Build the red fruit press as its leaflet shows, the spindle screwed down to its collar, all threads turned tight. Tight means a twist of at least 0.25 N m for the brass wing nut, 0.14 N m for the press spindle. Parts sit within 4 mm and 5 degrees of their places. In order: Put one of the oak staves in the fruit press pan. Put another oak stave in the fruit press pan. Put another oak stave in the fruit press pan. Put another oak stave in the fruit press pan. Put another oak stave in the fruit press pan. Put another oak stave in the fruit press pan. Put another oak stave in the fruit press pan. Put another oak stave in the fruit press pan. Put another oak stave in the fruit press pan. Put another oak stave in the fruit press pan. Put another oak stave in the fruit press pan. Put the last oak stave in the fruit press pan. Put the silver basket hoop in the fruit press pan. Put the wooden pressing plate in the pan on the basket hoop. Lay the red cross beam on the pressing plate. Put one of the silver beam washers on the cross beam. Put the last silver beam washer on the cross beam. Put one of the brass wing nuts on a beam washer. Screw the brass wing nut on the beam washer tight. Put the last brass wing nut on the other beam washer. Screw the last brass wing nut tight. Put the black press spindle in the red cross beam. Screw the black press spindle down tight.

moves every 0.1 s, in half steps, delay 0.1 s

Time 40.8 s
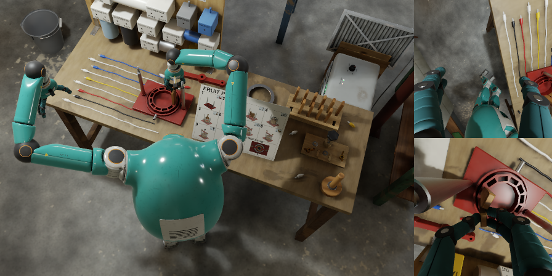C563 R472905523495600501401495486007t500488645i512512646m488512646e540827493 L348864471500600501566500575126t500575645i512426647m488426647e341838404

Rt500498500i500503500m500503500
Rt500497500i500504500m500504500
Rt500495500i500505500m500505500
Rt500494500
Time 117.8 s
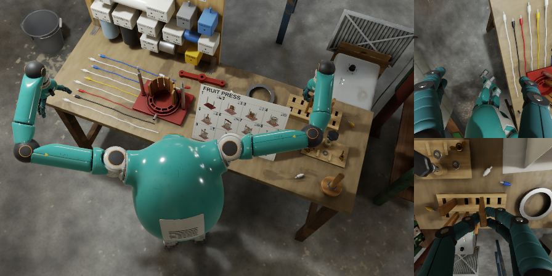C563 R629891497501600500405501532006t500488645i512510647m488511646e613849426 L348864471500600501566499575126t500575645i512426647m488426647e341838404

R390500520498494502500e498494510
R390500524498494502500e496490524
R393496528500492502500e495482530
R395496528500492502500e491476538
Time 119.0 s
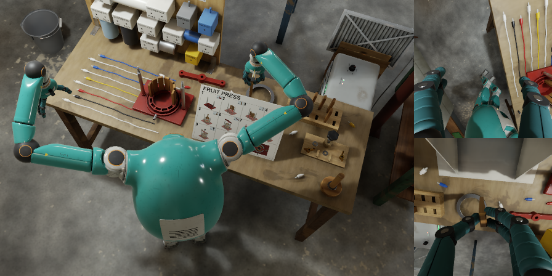C563 R559882518501600500401501516006t500488645i512510647m488511646e599831456 L348864471500600501566500575126t500575645i512426647m488426647e341838404

R405462530500494502500
R404454524500494500500
R404450520500492500500
R406448512502492500500
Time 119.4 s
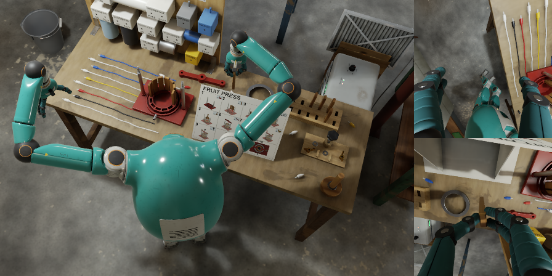C563 R538872523501600500401501511006t500488645i512510647m488511646e586822468 L348864471500600501566500575126t500575645i512426647m488426647e341838404

R406448506502494500500e435462531
R404454500500494502500e433462527
R400464494500492502500
R394476490500492500500
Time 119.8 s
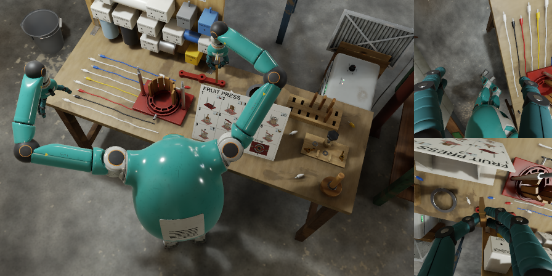C563 R516862524500600500400500505006t500488645i512510647m488511646e571814474 L348863471500600501566499575126t500575645i512426647m488426647e341838404

R394490490500494500500
R392498490500494500500
R392504490500494500500
R392512488500492502500
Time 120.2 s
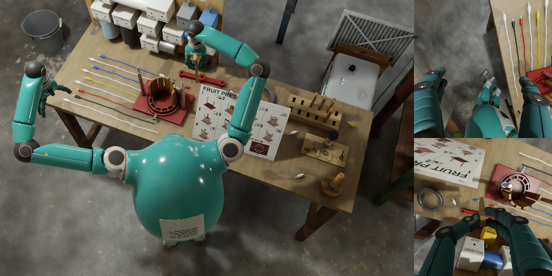C563 R492861521501600500400501500006t500488645i512510647m488511646e553811480 L348864471500600501566500575126t500575645i512426647m488426647e341838404

R394520490500492502500
R396526490500494500500e414502516
R396532490500494500500e408504512
R398536490502492502500e412512512
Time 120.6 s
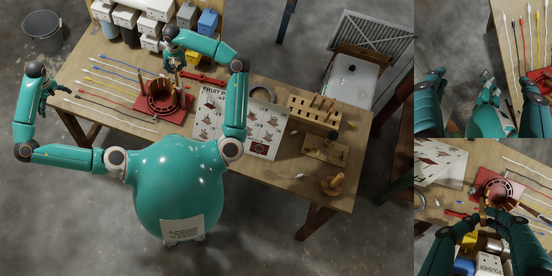C563 R469866519501600500400501495006t500488645i512510647m488511646e534811484 L348864471500600501566500575126t500575645i512426647m488426647e341838404

R402546490500492502500
R408554492500494502500
R414564494500494500500
R428574493502492500500
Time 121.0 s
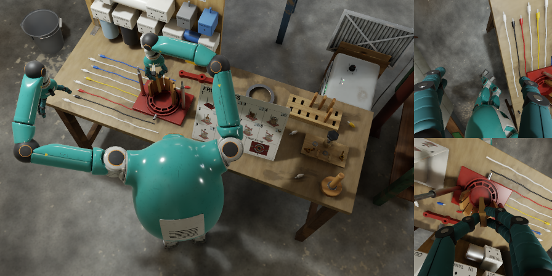C563 R450876517500600500400500490006t500488645i512510647m488511646e520816486 L348864471500600501566500575126t500575645i512426647m488426647e341838404

R446582495502494502500
R468572497500496502500
R488554498500496502500
R498528500
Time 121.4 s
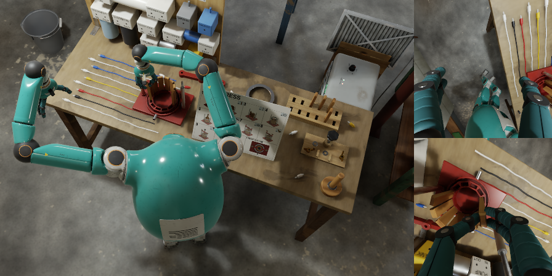C563 R440892516500600500401500486006t500488645i512510647m488511646e508825488 L348864471500600501566499575126t500575645i512426647m488426647e341838404

hold
R500500500
hold
R500502502
R502506508498504504500
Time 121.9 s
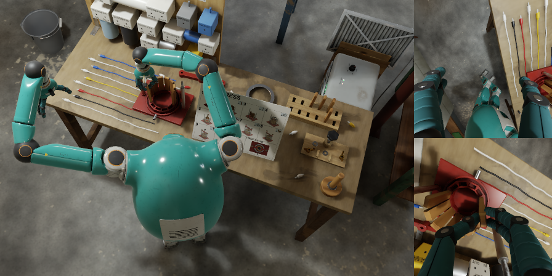C563 R440894516500600500401500485006t500488645i512510647m488511646e509826489 L348864471500600501566499575126t500575645i512426647m488426647e341838404

R504512512498508506500
R504514510498506504500
R502514506500504502500
R500514502500502502500
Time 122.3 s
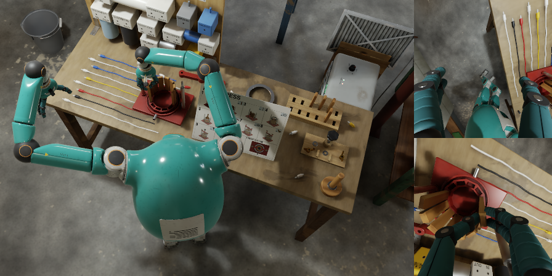C563 R440897518497600499401497490006t500488645i512510647m488511646e510828490 L348864471500600501566499575126t500575645i512426647m488426647e341838404

R500516500
R500520500
R500524500
R500526498
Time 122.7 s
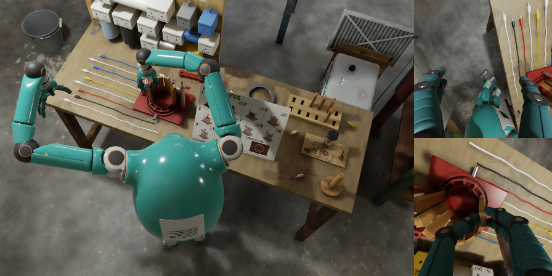C563 R440902518496600499401496490006t500488645i512510647m488511646e510830491 L348864471500600501566499575126t500575645i512426647m488426647e341838404

R498526498
R500516500
R500506500
hold
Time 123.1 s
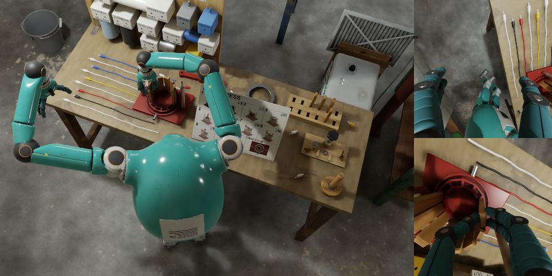C563 R440905518496600499401496490006t500488645i512510647m488511646e510831492 L348864471500600501566499575126t500575645i512426647m488426647e341838404

hold
Rt500515494i500488495m500488496
Rt500499500i500499500m500499500
Rt500498500i500501500m500501500
Rt500497500i500503500m500503500
Rt500498500i500504500m500504500
Rt500495500i500508500m500506500
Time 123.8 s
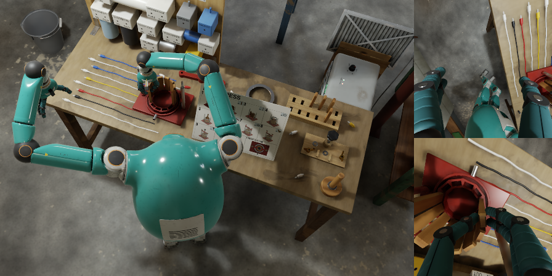C563 R440905518496600499401496490011t500485646i512512647m488513647e510831492 L348864471500600501566500575126t500575645i512426647m488426647e341838404

Ri500506500
hold
hold
hold
